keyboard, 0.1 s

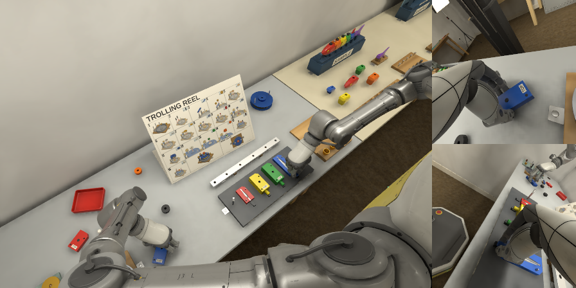R 313 917 511, 6 99 -8, -82 1 -57, 0, tips 17 39 134, 17 61 135, 7 49 68, -12 47 60. L -190 934 236, 0 100 0, -99 0 16, 34, tips 14 -24 134, 25 -75 135, 7 -75 135, -11 -44 65. Base. Camera 952, 0 81 58, 100 1 0

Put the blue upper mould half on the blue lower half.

R> thumb -1 -3 2 index -1 2 1 L> r1 x15 ring 0 -1 -1
